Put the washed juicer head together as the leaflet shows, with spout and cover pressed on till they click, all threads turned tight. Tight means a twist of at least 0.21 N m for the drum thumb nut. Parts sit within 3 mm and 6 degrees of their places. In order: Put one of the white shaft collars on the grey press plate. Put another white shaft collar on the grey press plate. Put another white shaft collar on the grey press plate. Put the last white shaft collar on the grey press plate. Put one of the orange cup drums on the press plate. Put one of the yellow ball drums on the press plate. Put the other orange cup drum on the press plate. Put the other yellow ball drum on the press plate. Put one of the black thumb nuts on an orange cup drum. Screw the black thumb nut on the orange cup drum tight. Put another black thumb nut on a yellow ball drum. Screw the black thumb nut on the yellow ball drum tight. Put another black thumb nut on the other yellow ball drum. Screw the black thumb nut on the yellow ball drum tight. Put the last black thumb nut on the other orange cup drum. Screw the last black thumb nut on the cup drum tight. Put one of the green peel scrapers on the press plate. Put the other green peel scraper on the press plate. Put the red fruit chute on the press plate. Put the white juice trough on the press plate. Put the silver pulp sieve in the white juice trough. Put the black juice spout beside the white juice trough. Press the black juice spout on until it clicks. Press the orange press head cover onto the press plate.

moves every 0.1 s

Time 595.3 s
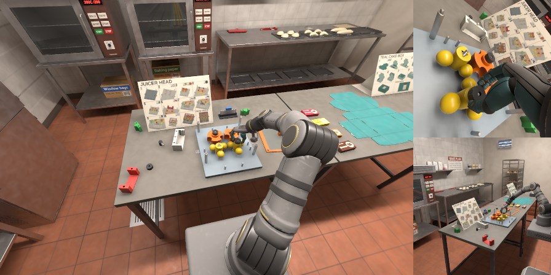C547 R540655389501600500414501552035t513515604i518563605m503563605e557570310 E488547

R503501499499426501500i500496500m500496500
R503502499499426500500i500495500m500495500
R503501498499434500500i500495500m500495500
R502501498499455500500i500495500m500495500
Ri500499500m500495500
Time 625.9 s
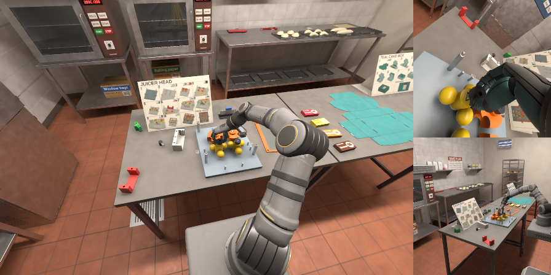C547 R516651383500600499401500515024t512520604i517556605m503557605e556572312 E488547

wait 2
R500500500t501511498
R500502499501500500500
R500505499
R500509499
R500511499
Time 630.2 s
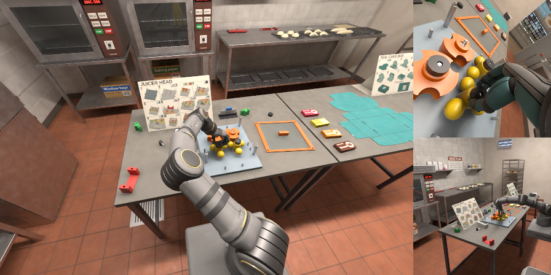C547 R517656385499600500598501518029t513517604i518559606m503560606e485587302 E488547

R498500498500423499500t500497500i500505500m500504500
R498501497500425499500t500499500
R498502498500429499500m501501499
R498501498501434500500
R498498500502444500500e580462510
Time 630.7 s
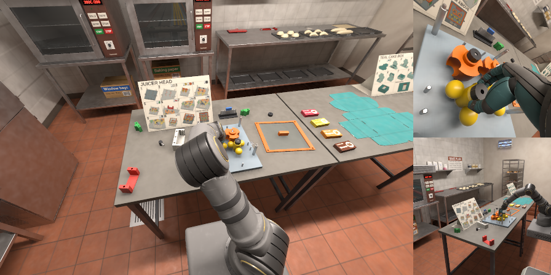C547 R517658384500600497539502592036t512515604i518564606m503563605e502564296 E488547

R498495501502454501500
R499494501502461500500i500499499
R500495501502465500500
R501495501501464500500e567499509
R501496501501462501500e564505509
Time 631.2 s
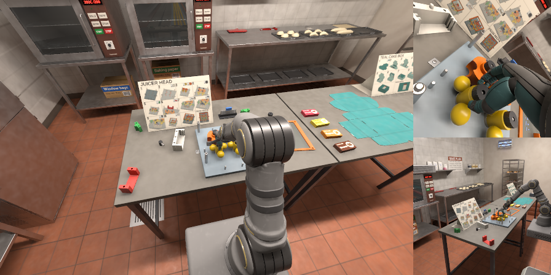C547 R516657383501600499483501599035t512515604i518563605m504563605e529557300 E488547

R500496501500460501500e558510510
R500496502500457502500e553515511
R500497501500447502500e551522516
R501498501500437502500
R502498500500429502500
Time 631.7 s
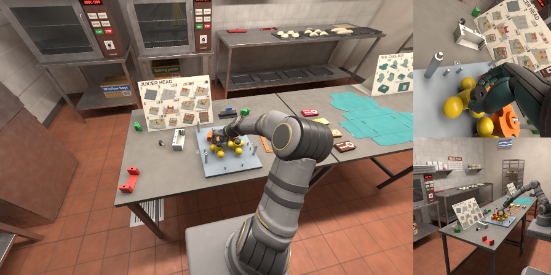C547 R515656383502600500428502569035t512515604i518563605m504563605e550563305 E488547

R503499499500426502500
R504500499500424501500
R504501499499424501500i500498500m500498500
R504502499499424500500i500493500m500492500
R504502499499428499500t500503500i500499500m500500501
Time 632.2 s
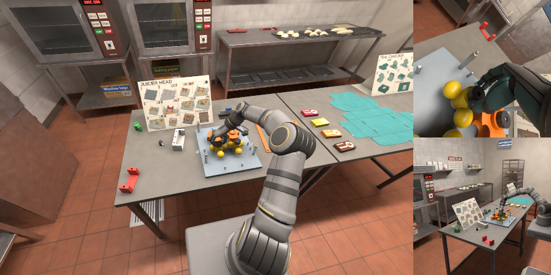C547 R516656383500600501403500475033t513515604i518561605m504561605e555582320 E488547

R503502499499447499500t501508499i500497500m500499500
Rt500505500i500498500m500497500
R500501499499487499500t500499500i500496500m500495499
R500500499499499500500i500496500m500495500
R499500499500521500500t500503500i500499500m500500499
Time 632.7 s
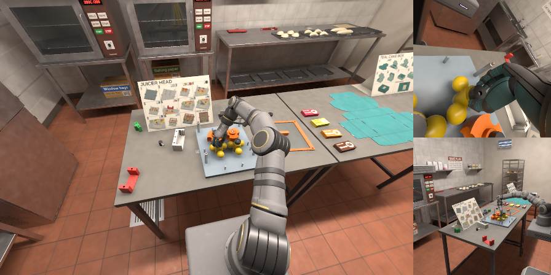C547 R517656383500600500425500434028t513516604i518557605m503557605e548592327 E488547

R499500500500545500500t501510499i500498500m500500499
R499500500500563500500t501516497i500495499m500499499
R498499499500572500500i500494498m500497499
R498499499500576501500t502515497i499492498m500495500
R497499500500577501500
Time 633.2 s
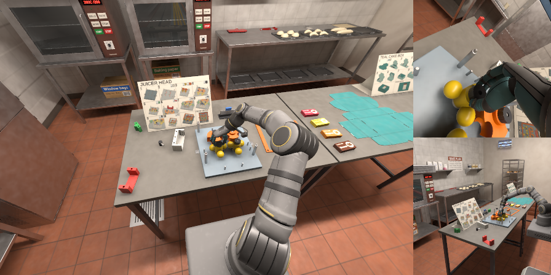C547 R516656383501600501400501503025t512518604i518556605m503556604e556576315 E488547

R498500500500578501500i499494498
R498500501500576500500m500497499
R499500501500568500500t504516496
R500500501500558500500
R501500501501550501500
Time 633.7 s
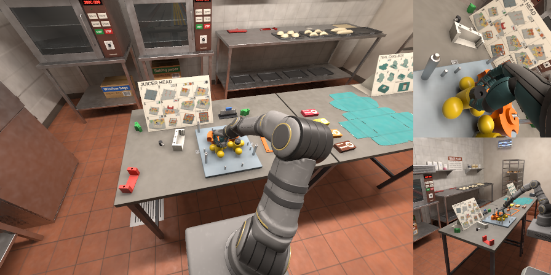C547 R516656383501600499445501584024t512519604i517555605m503556605e545561304 E488547

R500500501501545500500
R500500501501540500500
R499499501501537500500e435498488
R500499502501535500500t502512497i500493498m501494498
R500499502501536500500
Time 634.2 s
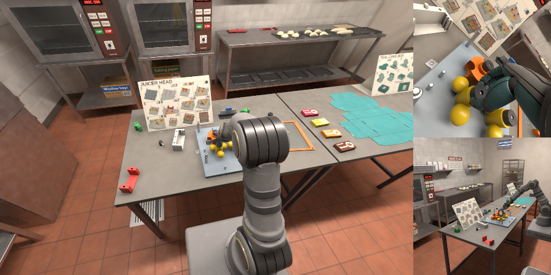C547 R516657384500600499496501600023t513521604i518556605m503557605e522558299 E488547

R500499502500544500500e423522486
R501499502500552499500
R501498502501562498500
R501497502502569497500e425559495
R501497502502573497500
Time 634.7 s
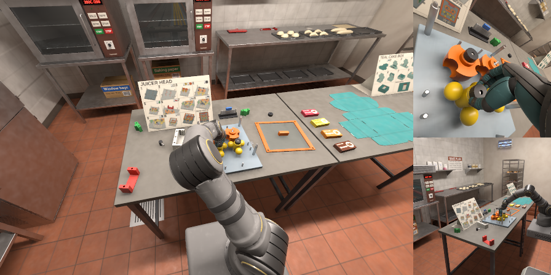C547 R517656384499600498562502579023t514520604i518556604m504556605e493571295 E488547

R501497502502575498500
R501498501501576498500
R501498500501577499500
R501498499500577499500
R501499498500576499500
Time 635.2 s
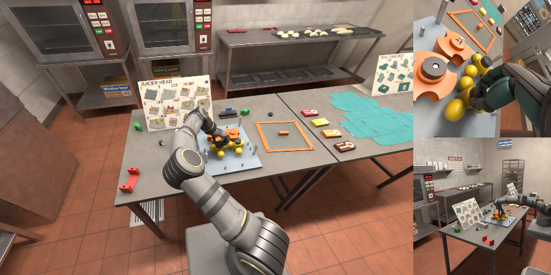C547 R517656384499600501599501488023t513520604i518555604m504557605e487592308 E488547

R501499498499562499500
R501498498499540499500
hold
hold
Rt501508499i499497500m500495498
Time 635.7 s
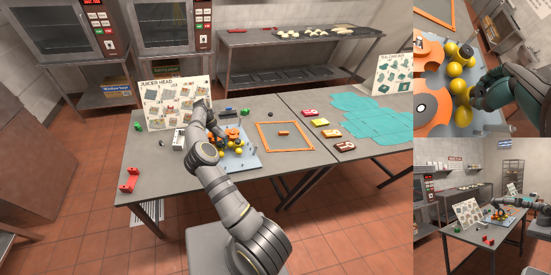C547 R518656384501600500578500438023t514520604i518556604m504557605e497600320 E488547

hold
hold
R500499499t500504499i500498499m500498499
R499499499t500500499i500500499m501500500
R498500499500486500500t500499500i500501500m500501500
R498500500500464500500t500499500i500502500m500502500e470486471
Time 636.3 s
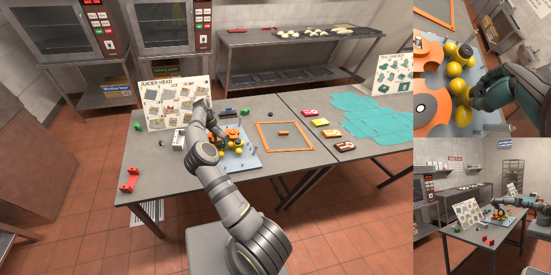C547 R517656384500600500580500439026t514519604i518558605m504558606e496600319 E488547

R499499500500443500500t500498500i500502500m500502500
R499499499500430500500t500497500i500503500m500503500
R500499499500425500500m500503500
R500499499500423499500
R501500498500423499500m500502500
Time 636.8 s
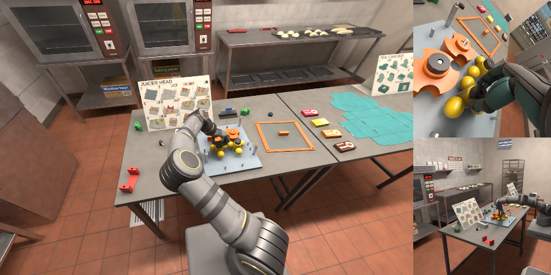C547 R517656384499600500598501520033t514516604i518561605m504562606e484586301 E488547

R501500498500422499500t499499500i500501500
R500501497500426499500
R500502498500431499500i500501500
R499501499501437500500i500501500
R499498500502446500500
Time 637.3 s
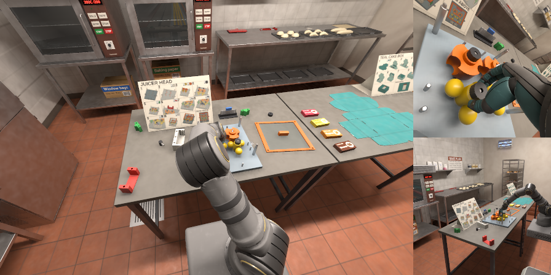C547 R517658383500600498538502592035t513515604i518563605m504564606e502564296 E488547

R499495501502455500500e576475510
R499494501502462500500e569485509
R499495501501465500500e566493509
R500496501501465501500e566499509
R501497502501462501500e565505509
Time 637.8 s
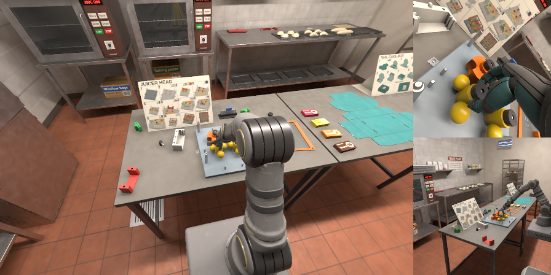C547 R517657383501600499484501599035t513515604i518563605m504564606e529557300 E488547

R500497502501460501500
R500497502500457502500
R500497502500448502500
R500497501500438502500
R501498501500430502500
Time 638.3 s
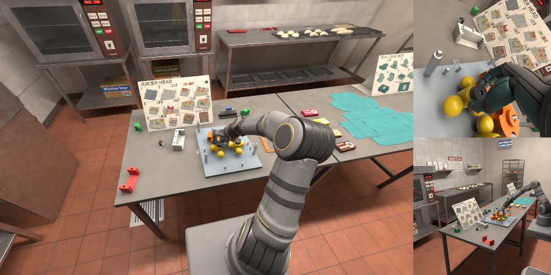C547 R516656383501600500429501570035t513515604i518563605m504564606e551563305 E488547

R502499500500426501500
R503500500500425501500
R503501500500424500500i500498500m500497499
R503501500499424500500i500495500m500494499
R502501499499427500500
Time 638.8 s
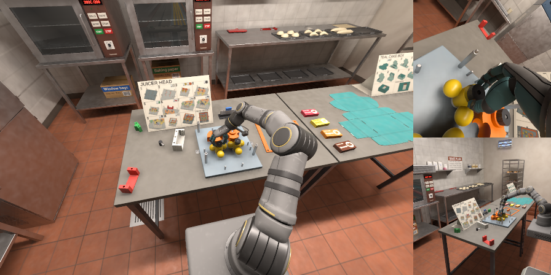C547 R516656384500600501403501477033t513515604i518561605m504561605e556583320 E488547

R502501499498445500500i500496500m500495500
Rm500496500
R501500498499486499500t500501500i500499500m500501500
R501500499500498499500t500505500i500497500m500500499
R501500499500519499500t500510499i500494499m500499500
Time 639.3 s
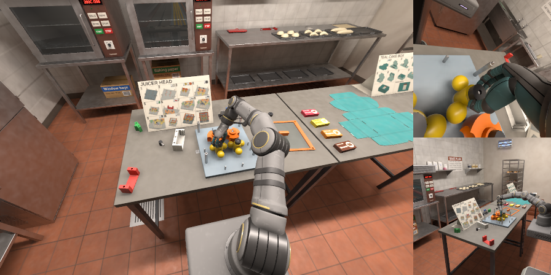C547 R517656383500600500425500434030t513516604i518559605m504559605e548593328 E488547

R500500500500543500500t501513498i500491498m500496499
R500499500500562500500
R500499499500572500500t502512497i499490497m500494498
R500499499500576501500m500494499
R500499499500577501500t502513497m500495499
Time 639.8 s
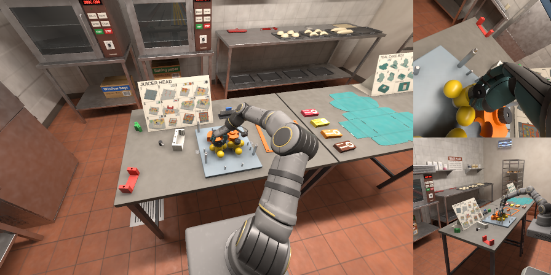C547 R516656383501600500400501502024t512519604i518556605m503555604e557578316 E488547

R501499499500577501500i499491498
R501499499500575500500t503514497i499492498m500497499
R501500499500567500500
R501500499501557500500
R501500499501549500500
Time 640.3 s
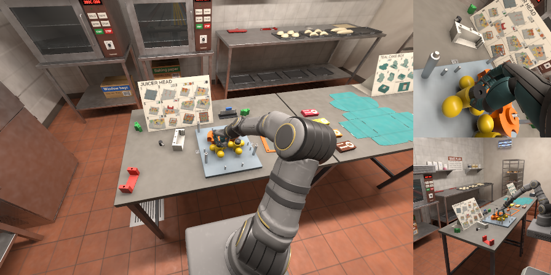C547 R517656383500600499444501583024t511520604i518557605m503556605e547561303 E488547

R500500499501544500500
R500500500500539500500
R499500500500536500500e435496489
R499499500500534500500t504511497i499489497m501494498
R499499500500534499500
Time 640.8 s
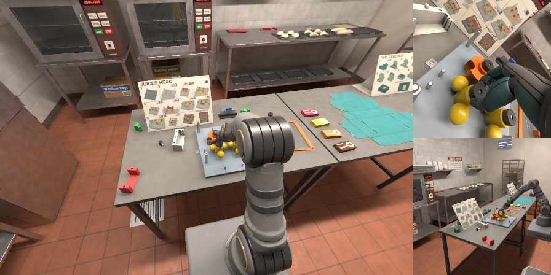C547 R517657383499600499495501600023t512521604i518558605m503557605e524557299 E488547

R499500500500539499500e426517487
R499500500500547498500
R499499501500555498500e418541487
R499498501501564497500
R499497502501570497500
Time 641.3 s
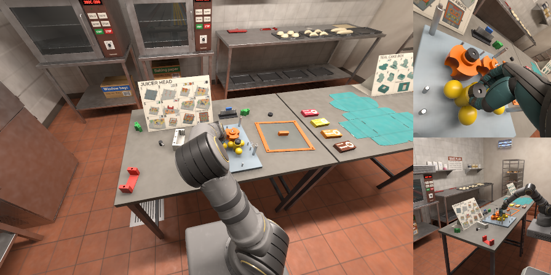C547 R517657384498600498556502583023t515521604i517557605m504555604e496568295 E488547

R498497501501574497500t500512497m500496499
R498498501501575498500
R498498501501576498500
R499498500500576499500
R499499500499576499500t504513497i500492498
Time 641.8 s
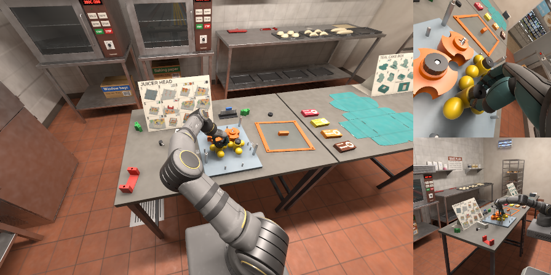C547 R517656384499600501600501496024t511520604i517556605m503556605e485591306 E488547

R499499500499569499500
R500499500498549499500
R500499500498520499500t503508499i500494499m500496499
R499499500499483500500t501502500i500498500m500499500
R499499500499454500500t500499500i500501500m500501500
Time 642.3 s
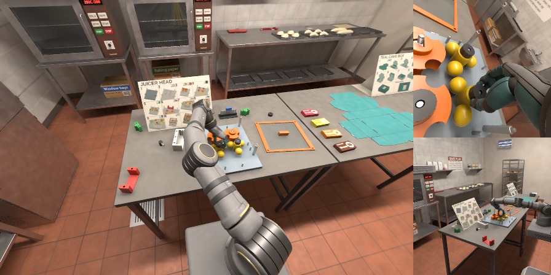C547 R517657384500600501583500444025t511520604i518557606m503557605e495599318 E488547

R499499500500435500500t500498500m500501500
R499499500499426499500t500498500i500502500m500502500e468462444
R499499500499423499500t500497500i500502500m500502500
R498499499499422498500t500497500i500503500m500503500
R499500498500422498500
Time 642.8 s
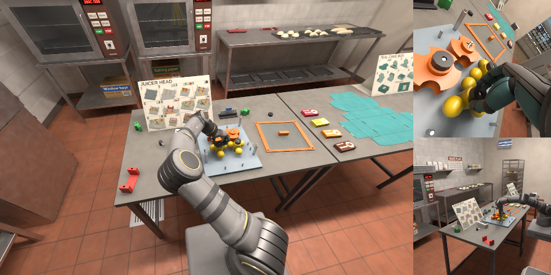C547 R517656384499600500595501531032t511516604i518561606m503560606e485584299 E488547

R499501497500423499500
R499501498500428499500t501500500i500501500m501502500
R499501498500433500500
R498499500501442500500t502500501i500501500
R498496501502452500500
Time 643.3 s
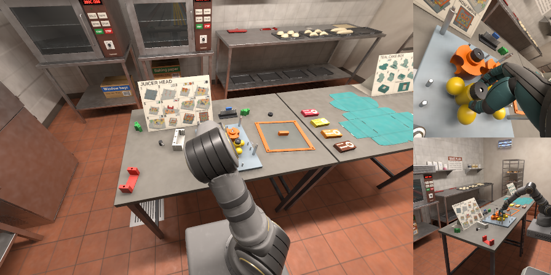C547 R517658383500600497529503596036t511515604i518564606m503563606e506562297 E488547

R498495501502459500500t501500500e572481510
R499495501502464500500m500500499e568489509
R500496501501465501500i500498499e566496509
R501496501501463501500
R500496502501461501500
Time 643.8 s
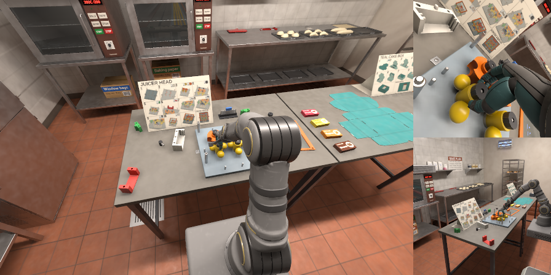C547 R517657383501600499478501598035t512515604i518563605m504563605e533558301 E488547

R500496502501459501500e558513509
R500496502500452502500e553520513
R500497501500442502500
R500498501500433502500i500501500
R502499501500427502500
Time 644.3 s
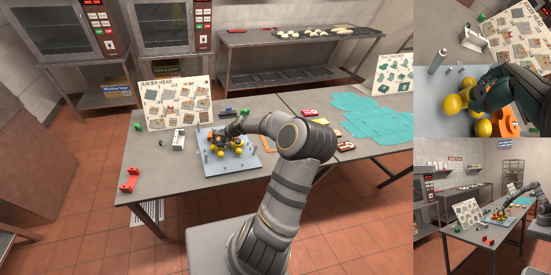C547 R516656383501600500422501562035t512515604i518562605m504563605e553565306 E488547

R502500500500425501500
R503501500500424501500
R503501500500424500500i500496500m500495500
R503501499499424500500i500490500m500490500
R502501499499437499500t500504499i500499500m500500501
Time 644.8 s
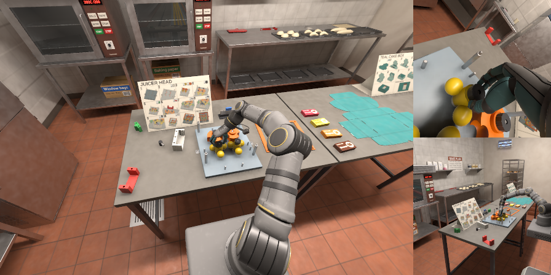C547 R517656384500600501406500465031t512515604i518559605m504559605e554585322 E488547

R501501498499458499500t500502500i500501500m500500501
Rt500504500i500502500m500496500
Rt500503501m500494500
Rt500504500i500501500m500497499
Rt500501500m500498499
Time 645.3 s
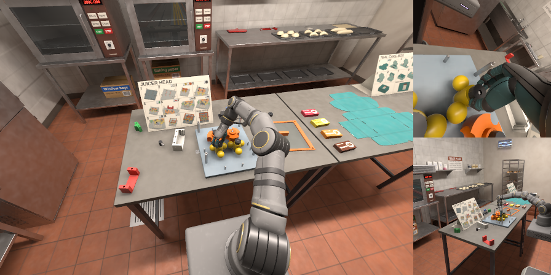C547 R517656383500600500425501434028t513519605i518561605m503557606e548593328 E488547

Rt500506499i500497500m500496499
R500499500500513500500t501510498i500493499m500494498
R500499500500534500500t501513497i499492499m500493498
R500499500500555500500
R500499500500568501500t501514497i499493499m501492498
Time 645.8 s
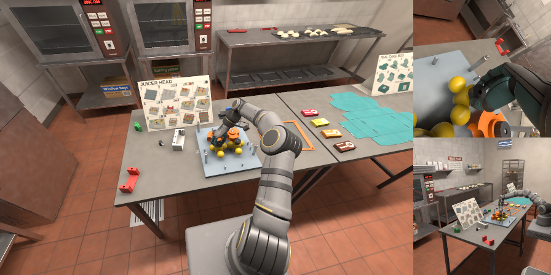C547 R517656383501600500410501456025t513520604i518558605m503557606e553588324 E488547

R500499500500574501500
R500499499500576501500m501494498
R500499499500577500500
R500500499500577500500
R501500499500572500500
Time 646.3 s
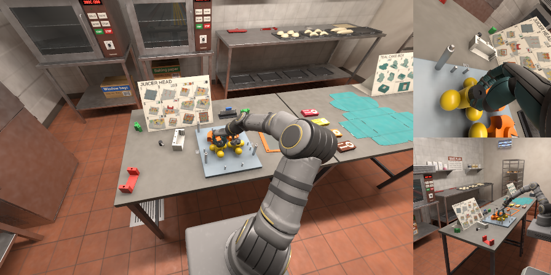C547 R516656383501600499421501561024t510520604i517557605m504556606e555568308 E488547

R501500499501562500500t504515496i500495498m500494498
R501500499501552500500
R500500499501546500500
R499500500501541500500t504512497i500493498
R499500500500537500500
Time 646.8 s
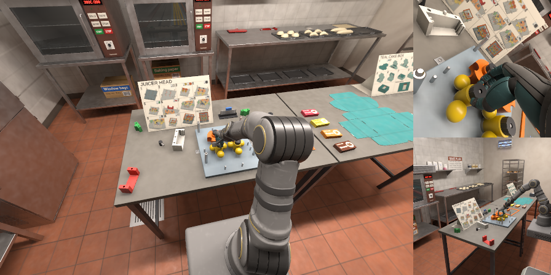C547 R517657383501600499478501597023t512522604i518559605m503557606e535558301 E488547

R499500500500534500500e436500489
R499499500500533500500
R499500500500536500500e431513488
R499500501500544499500e422524486
R499499501500552498500
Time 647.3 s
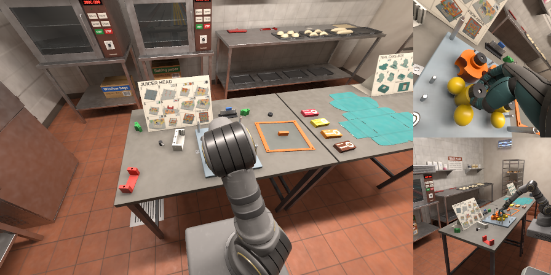C547 R517657383498600499528502596023t513522604i518559605m504556605e511560297 E488547

R499498501500561498500
R499498502501568497500
R498497502501573498500
R498498502501575498500
R498498501501576498500
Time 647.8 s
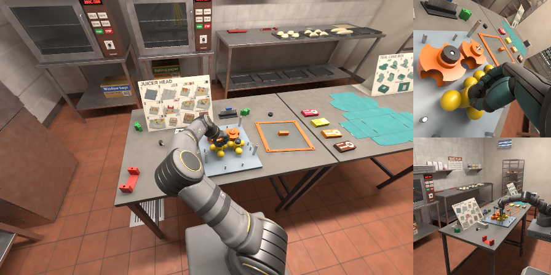C547 R518656384498600500594502535023t511520604i518557604m503555606e485581298 E488547

R499498501500576498500
R499499501499576498500t505515496i499495499m500495498
R499499501499575499500
R500499500498558499500
R500499500498534499500t505511498m500494498
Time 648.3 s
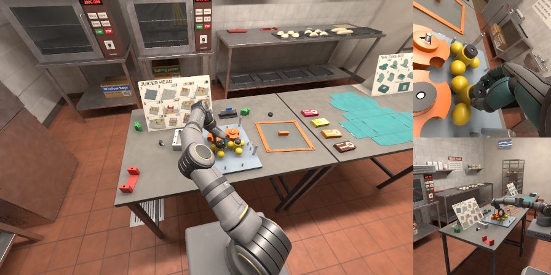C547 R517657384500600501583501444023t511521604i517558605m503556606e493598317 E488547

R500499500499498499500t502504499i500497499m500497499
R500499500499466500500t500499500i501500500m501500500
R499499501499443500500t500499500i500501500m501501500
R499499500499431499500t500498500i500502500m501502500
R499499500499427499500t500498500i500502500m500502500e473461446
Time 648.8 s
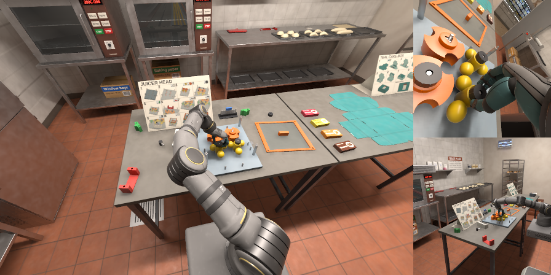C547 R517656384499600501600501491028t510519604i518560605m503559606e488593309 E488547

R499500499500426499500t500496500i500504500m500504500
R499500499500426499500i500502500
R499500498500426499500i499500500
R500501498500426499500t501500500i500499500m500503499
R500502498500427499500t502500500i500500501m500502499
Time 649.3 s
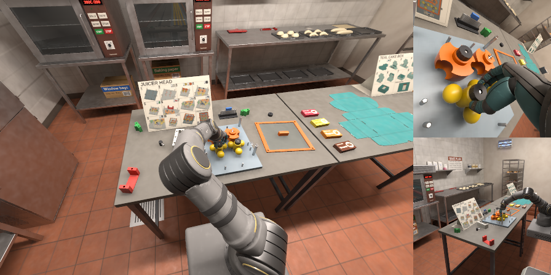C547 R517657383499600498562502578034t511516604i517562605m503563606e490573295 E488547

R499500500501436500500i500501500
R498497501502448500500i500501500
R498496501502458500500
R499495501502464500500
R500496501502466501500i501498500e566492508
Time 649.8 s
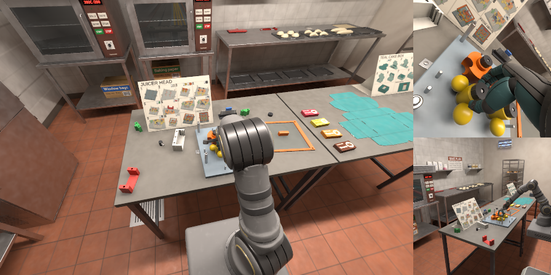C547 R517658383501600499501501600036t512516604i517564605m503564605e518558299 E488547

R500496501501467501500e564498508
R500497501501467501500e561503508
R500496502500466501500i500499500
R500497501500464501500
R500497501500454501500i499500500
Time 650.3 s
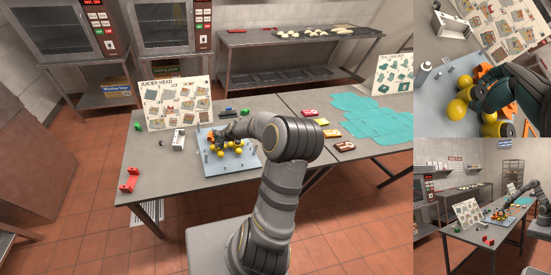C547 R516657383501600499456501590035t512516604i518562605m503564605e541559302 E488547

R500498501500443501500m500499500e555528517
R501498502500434502500
R502498501500429502500t501502500i500497500m501497500
R502499501500427502500t501504500i500495500m501495500
R503500500500431501500t501500500m500495500
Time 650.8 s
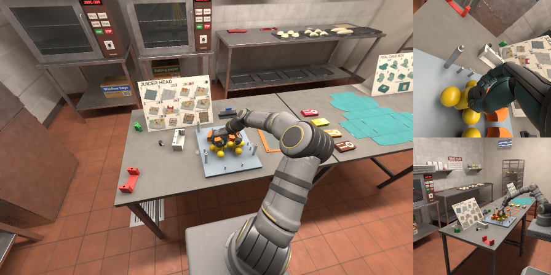C547 R516656383501600500402501522030t513517604i517559605m504560605e558572311 E488547

R503501500500449501500t500499500i500495500m500495500
Ri500495500m500495500
R502501499499487500500t500501500i500499500m500500499
R501500499500499500500t500507499i500496498m500499499
R500500500500521500500t501513498i500493498m500498499
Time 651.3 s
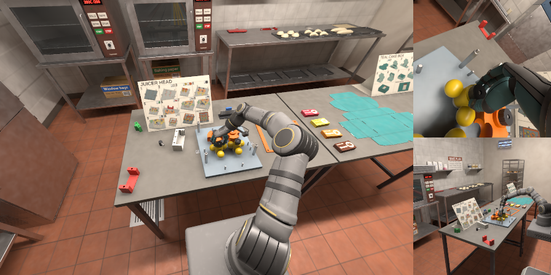C547 R517657383500600500401500488026t513518604i518558605m503557605e558582318 E488547

R500500500500543500500t501513498i500491498m500496499
R500499500500560500500t501512498i500491498m500496499
R500500500500569500500t501512498i499491498m500495499
R500500500500572500500t501513497i499491498
R501501499500571500500
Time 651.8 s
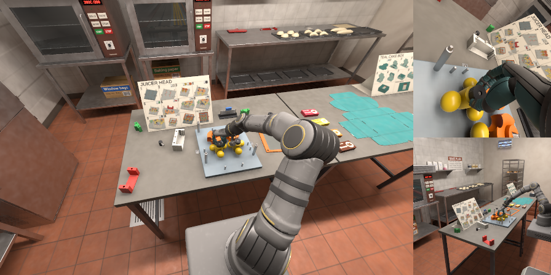C547 R516657383500600500423501564024t511519604i518556605m503556605e556568308 E488547

R501500500500561500500
R501500499501550500500
R501500500501541500500
R501500499500537500500t504512497
R501500499500535500500
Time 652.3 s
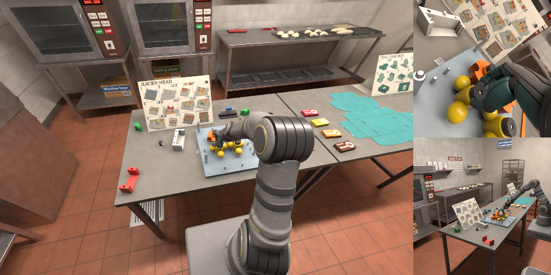C547 R517657383500600499478501597024t512520604i518557606m503557605e536558301 E488547

R500500499500534500500e436500489
R500500500500533499500
R500500500500533499500t502511498i499489497m500494498
R500500500500538499500e430519488
R500500500500549499500
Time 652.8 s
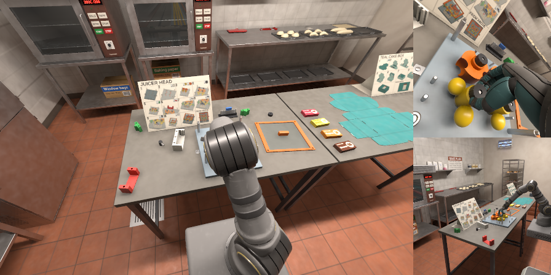C547 R517657384498600499525501597024t514521604i518557606m503557605e512560297 E488547

R500499500500560498500
R500499500500568497500
R499498500500571497500
R499499500501573498500
R498499500500573498500t499513497m501496499
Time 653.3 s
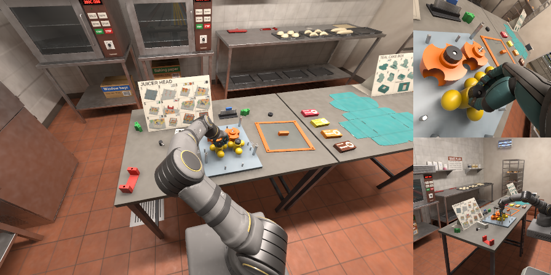C547 R517657384499600500592501539024t514519604i518556605m503556605e486580297 E488547

R499499500500573498500
R499499499500572499500
R499500499499572499500
R499499499499562499500
R499499499499542500500
